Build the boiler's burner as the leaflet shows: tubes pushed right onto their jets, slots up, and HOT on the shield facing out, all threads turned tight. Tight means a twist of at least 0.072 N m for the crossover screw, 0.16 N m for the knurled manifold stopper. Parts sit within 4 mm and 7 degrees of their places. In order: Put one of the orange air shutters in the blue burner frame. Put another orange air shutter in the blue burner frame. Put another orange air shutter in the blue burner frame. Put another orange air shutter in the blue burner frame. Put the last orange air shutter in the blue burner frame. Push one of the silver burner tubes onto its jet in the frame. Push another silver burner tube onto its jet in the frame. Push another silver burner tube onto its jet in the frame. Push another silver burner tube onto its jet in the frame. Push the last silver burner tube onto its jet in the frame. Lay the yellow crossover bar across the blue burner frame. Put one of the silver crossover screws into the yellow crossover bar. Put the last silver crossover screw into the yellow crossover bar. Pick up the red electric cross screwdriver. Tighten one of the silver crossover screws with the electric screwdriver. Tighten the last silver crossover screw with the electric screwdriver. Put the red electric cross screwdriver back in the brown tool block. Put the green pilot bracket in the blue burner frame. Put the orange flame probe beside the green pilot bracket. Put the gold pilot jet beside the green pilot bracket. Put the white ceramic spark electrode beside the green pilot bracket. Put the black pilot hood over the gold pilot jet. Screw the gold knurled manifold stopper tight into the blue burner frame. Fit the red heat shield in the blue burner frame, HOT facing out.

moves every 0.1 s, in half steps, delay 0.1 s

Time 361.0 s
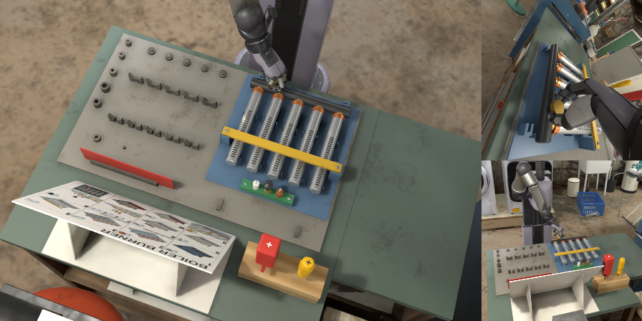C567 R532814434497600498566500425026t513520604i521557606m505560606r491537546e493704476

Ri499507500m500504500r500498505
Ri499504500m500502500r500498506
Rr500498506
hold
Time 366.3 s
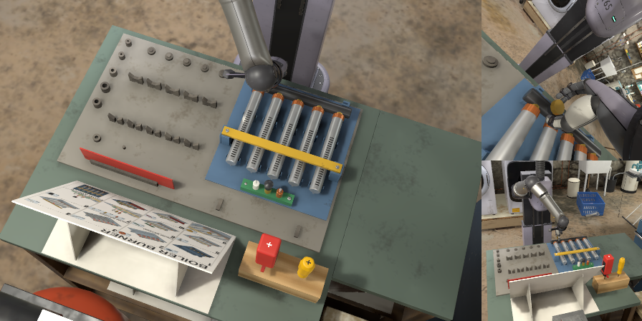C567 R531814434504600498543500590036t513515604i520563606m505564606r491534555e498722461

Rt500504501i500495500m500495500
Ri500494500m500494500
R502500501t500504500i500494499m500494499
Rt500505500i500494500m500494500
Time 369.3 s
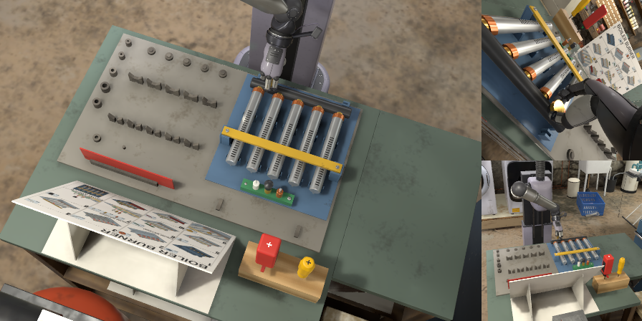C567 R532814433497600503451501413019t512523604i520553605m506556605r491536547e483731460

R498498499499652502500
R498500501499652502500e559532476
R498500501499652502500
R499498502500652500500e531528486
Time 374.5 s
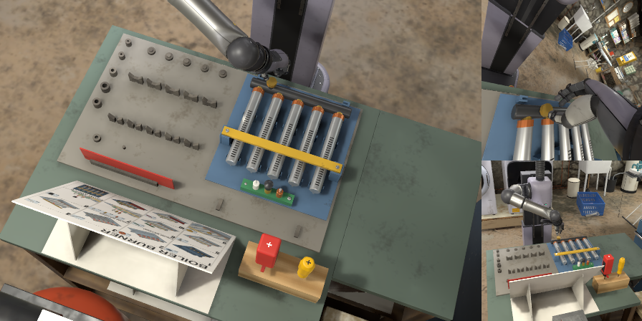C567 R531806434502600497576500566023t513522605i520557605m505557606r491534555e465739467

R502492501500392500500t500499500
R502492501500394500500
R502492501500394500500
R502492501500394500500
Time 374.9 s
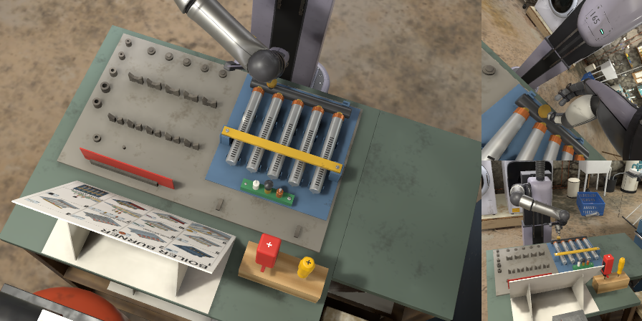C567 R531805434504600499526500597024t513521605i520557605m505557606r491534555e475741460

R493492496500394500500
R481494488499396502500
R457494471499398502500e542476491
R432496455499398502500e537450502
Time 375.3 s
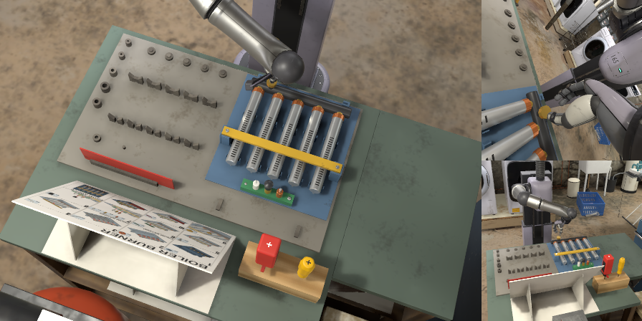C567 R528804432504600501469501595024t513521605i520557605m505557606r491534555e484741457

R403498438499398502500e528436510
R382498426499396502500e506446516
R370498418499394502500
R363498414499392502500
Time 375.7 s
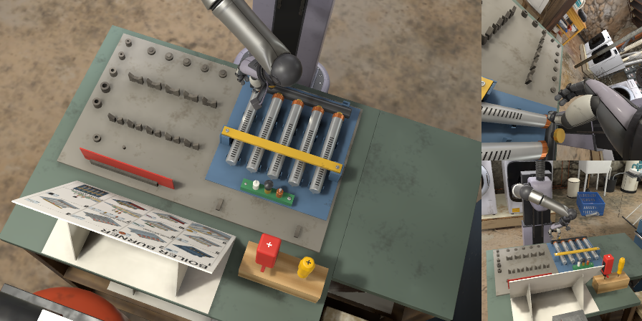C567 R512804422503600502423501563024t513521605i520557605m505557606r491534555e486732459

R361498411498392501500
R363498412498392501500
R363498414498392501500
R363498414496392501500
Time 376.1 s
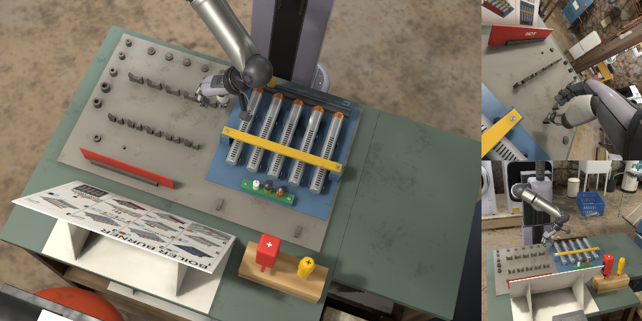C567 R490804407501600503400501510024t513521605i520557605m505557606r491534555e477730463

R363500414496392501500
R363500414496392501500
R363500414496392499500
R365502415496392499500
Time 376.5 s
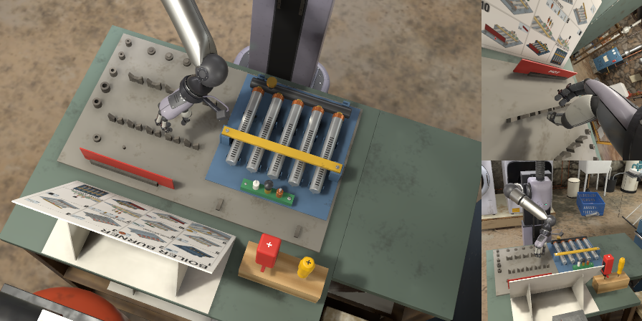C567 R468804394500600502412501453024t513521605i520557605m505557606r491534555e464732471

R370504418496396499500
R377508422496402499500
R394516434496418501500
R414524446494434500500
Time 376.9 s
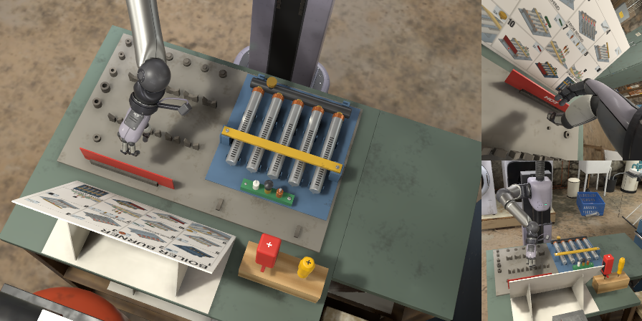C567 R448805381500600503449502414024t513521605i520557605m505557606r491534555e457741474

R442530464494458500500
R466528482496476499500
R485520494
R496510499498496499500
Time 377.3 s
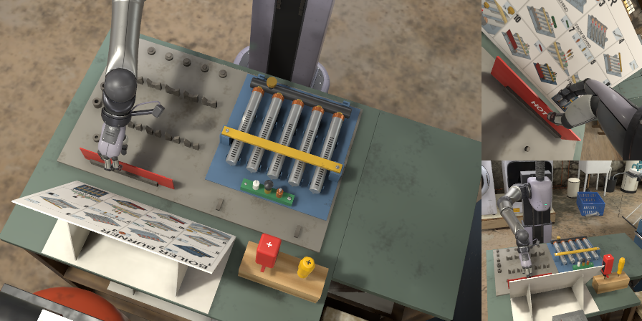C567 R440810377500600501466501406024t513521605i520557605m505557606r491534555e457750471

hold
hold
hold
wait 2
R504496501
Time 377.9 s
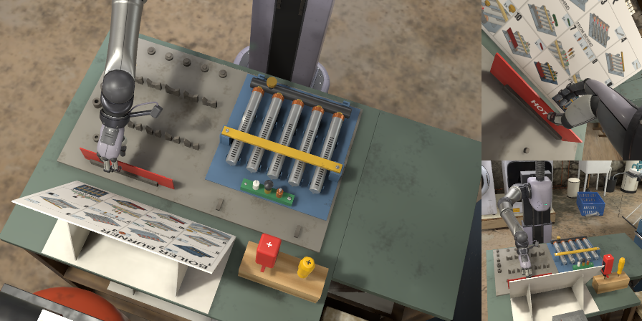C567 R440810376500600500467500406024t513521605i520557605m505557606r491534555e457751471

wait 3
R506496500
R511496499
R515496500
R515498500
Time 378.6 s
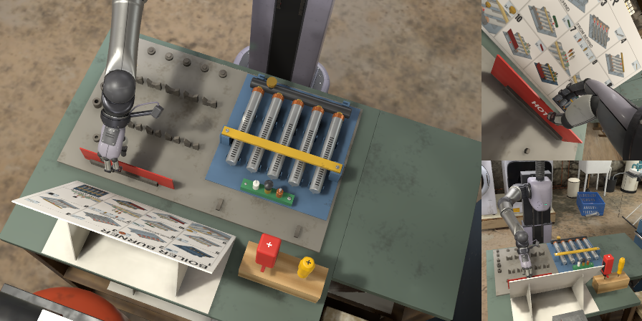C567 R441810376500600500467500406024t513521605i520557605m505557606r491534555e457750471

R515498500
R515498500
hold
hold
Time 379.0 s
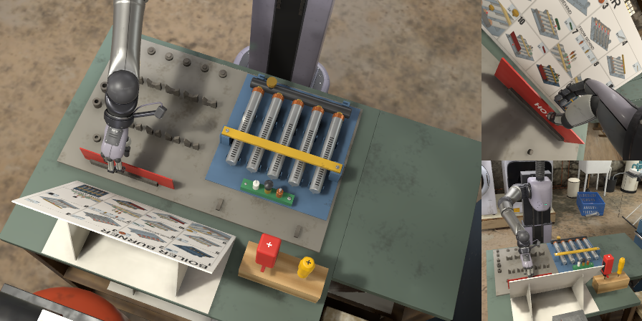C567 R443810376500600500467500406024t513521605i520557605m505557606r491534555e457750471

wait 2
R502504501
R504512501
R504526499
R504534499
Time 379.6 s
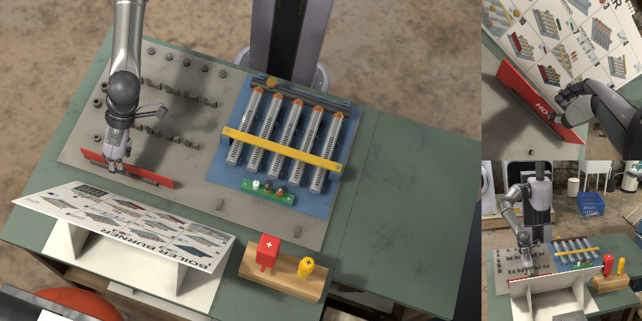C567 R443811376500600500467500406024t513521605i520557605m505557606r491534555e457751471

R502534501
R502528501
R501516502
hold
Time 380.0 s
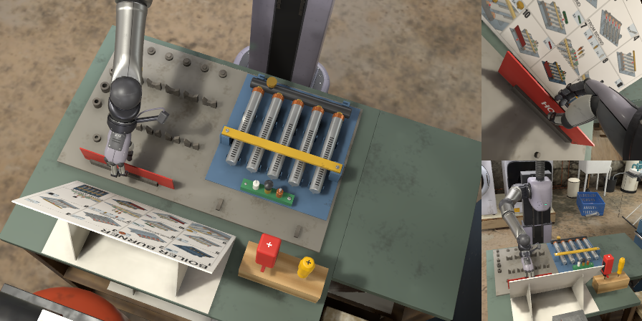C567 R443817376500600500467500406024t513521605i520557605m505557606r491534555e458754470

hold
hold
hold
Rt500506500i500495500m500494500
hold
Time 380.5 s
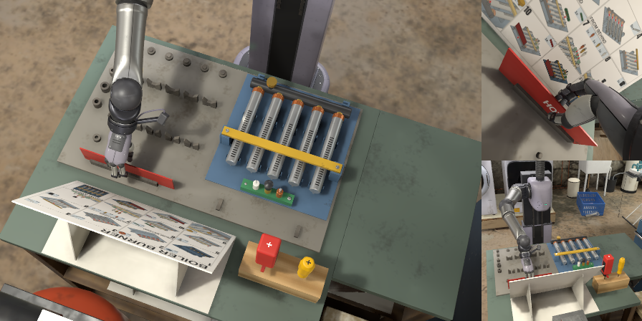C567 R443818376500600500467500406022t513522605i520556605m505556606r491534555e458754470

Ri500495500m500494500
Rt500505500i500495500m500494500
Rt500505500i500495500m500494500
Rt500505500i500495500m500494500
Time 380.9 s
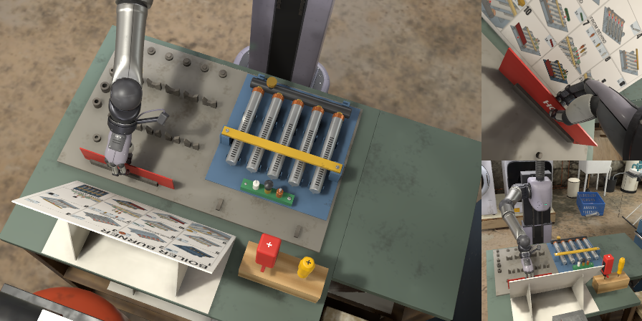C567 R443818376500600500467500406007t513529605i520550605m505548606r491534555e458754470

Rt500505500i500495500m500494500
Rt500506500i500495500
R504496501t500502499m500498499
R504492501t501513494i498495497m499493495r500500499
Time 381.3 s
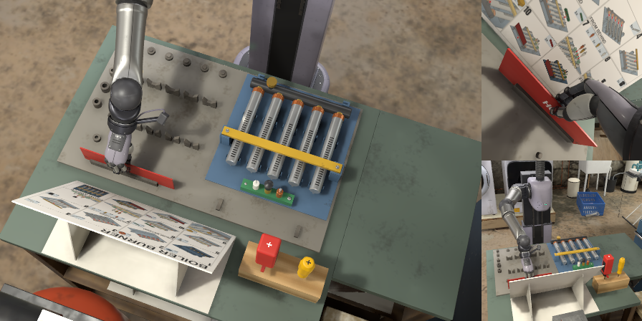C567 R443817376500600500467500406000t513532606i520545606m505545607r491534555e458754470

R504486501t503524488i497490495m499487492r500500497
R502478501t504531483i497487493m499484490
R502468501
R502460501r500500498
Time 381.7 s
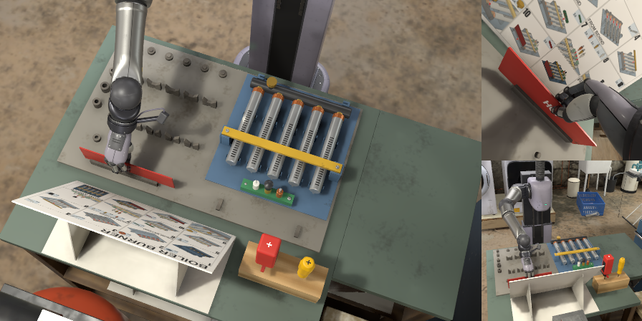C567 R443815376500600500467500406000t513533604i523543604m504543605r491534553e458752470

R504448501r500500498
R503436503r500500498
R509426505r500500498
R516418509
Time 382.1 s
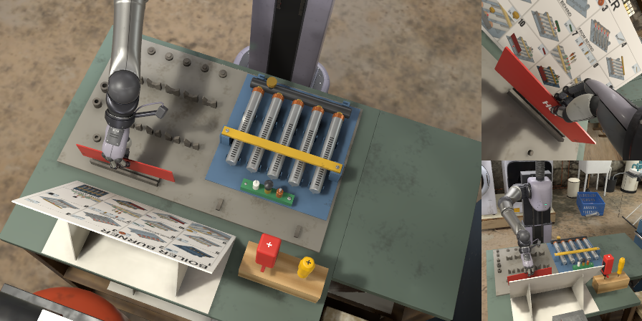C567 R443807376500600500467500406000t513533604i523542604m505543605r491534550e457748472

R533422516r500501498
R552434528
R576454541
R597474551t504530483r500501499
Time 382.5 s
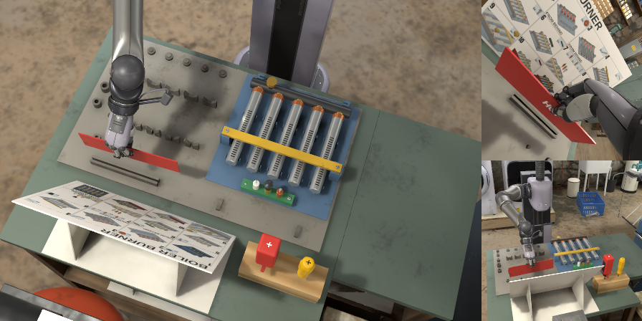C567 R450796379500600500467500406000t513533604i523543604m505543605r491535548e455740476

R612486560e483458537
R619494564501500498500e489462532
R621496564i493488493r500501499
R621498564
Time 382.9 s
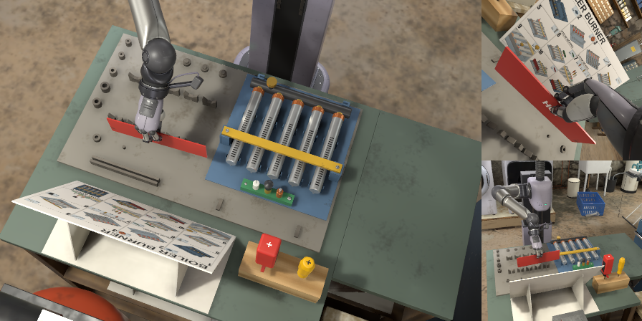C567 R467795388500600500467500406000t513534604i523542604m505543605r491536548e453733481

R621498564
R621498564
R621498564501500498500
R621498564
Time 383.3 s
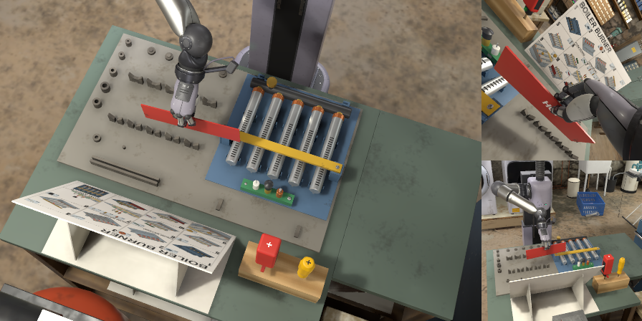C567 R486795398501600500467500406000t513534604i523542604m505543605r491536547e455728482

R621498564
R621496564e533478479
R621498564
R621498564499500498500
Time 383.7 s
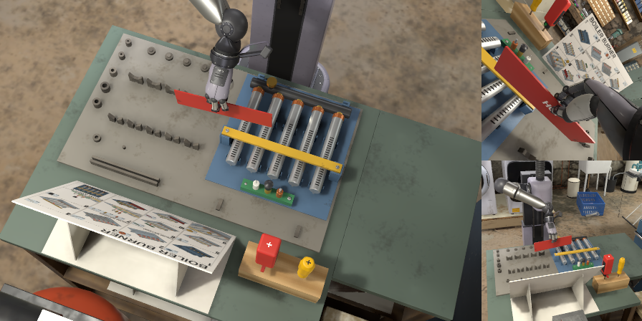C567 R505795408501600500467500406000t513534604i523542604m505543605r491536547e460724479

R621498564t505530483i493487493
R621498564
R621498564
R621500564
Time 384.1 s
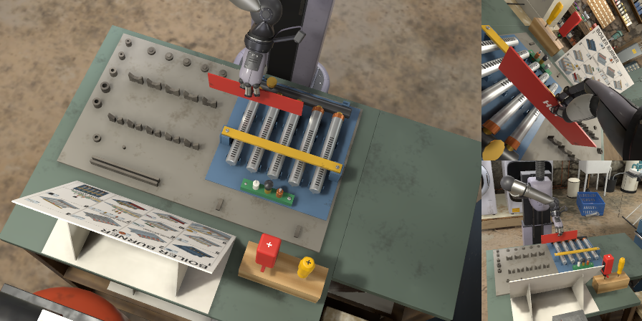C567 R524795418502600499467500406000t513534604i521544604m505543605r491536547e469720473

R619500564
R619500562
R610508559
R597522551e582510463
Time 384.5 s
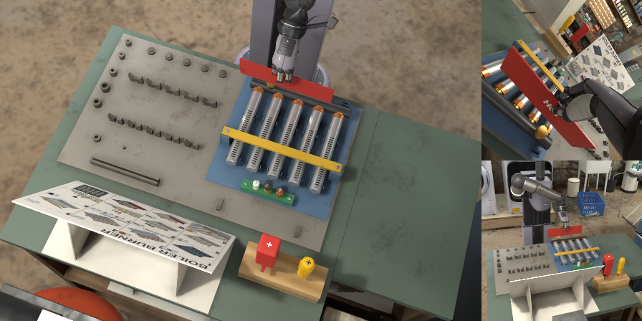C567 R543795428502600499467500406000t513534604i520544604m505543605r491536547e484717467

R574540540501500498500e568522466
R550554527
R529556515
R514548508
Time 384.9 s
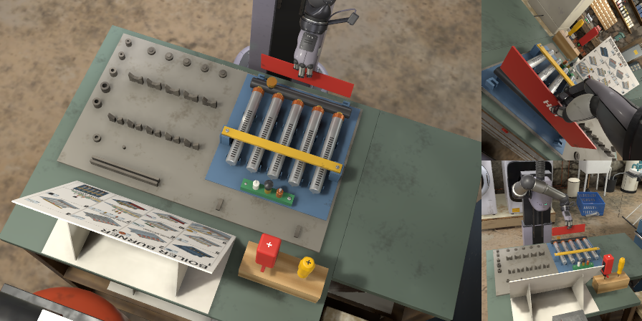C567 R553802433503600499467500406000t513534604i520544604m505543605r491536547e494721462

R505534504
R501518502
hold
hold
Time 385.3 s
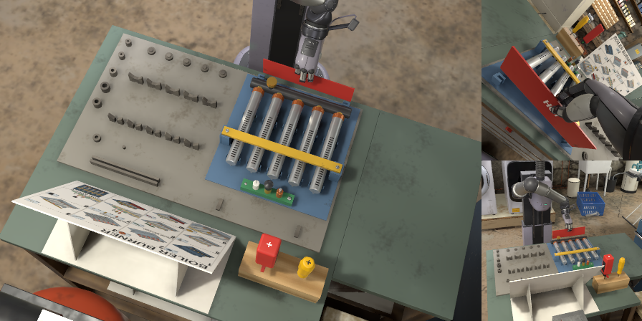C567 R554807433503600499467500406000t513534604i520544604m505543605r491536547e496723461

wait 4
R498500499
hold
hold
hold
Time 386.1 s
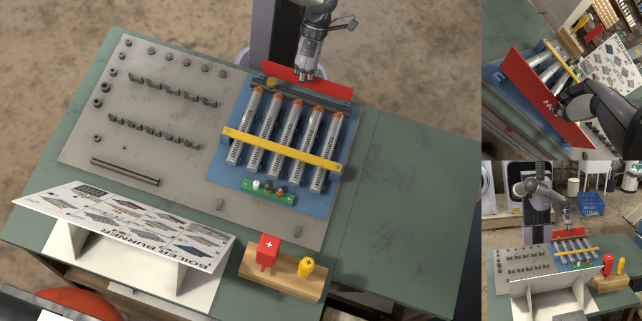C567 R553807433503600499467500406000t513534604i520544604m505543605r491536547e495723461

hold
R501500502498496501500t504530483i496486493m499485490
R501502502497494503500
R501504502494492505500
R502506501494492505500
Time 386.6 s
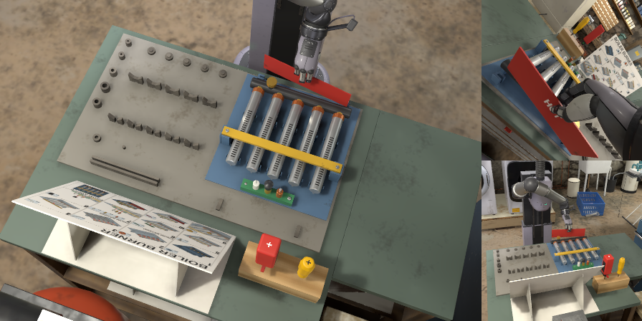C567 R553807433502600498469499405000t513534604i517545605m505543605r491536547e496723461

Rt503529484i499486494m498486492
R500502500
hold
hold
